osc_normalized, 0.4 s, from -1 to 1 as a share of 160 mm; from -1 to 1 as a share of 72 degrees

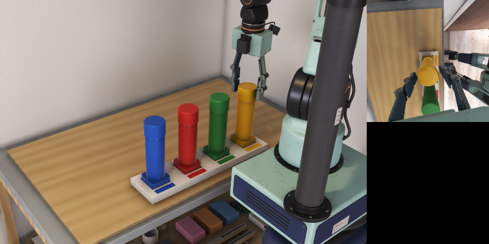R 387 -166 216, 0 0 -100, -98 -20 0, 72. Base. Camera -491 762 864, 67 -53 -52, -61 -79 1

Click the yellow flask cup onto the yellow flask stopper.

[-0.001, -0.006, 0.099, 0.000, 0.000, 0.000, -0.05, 0.000, 0.000, 0.000]
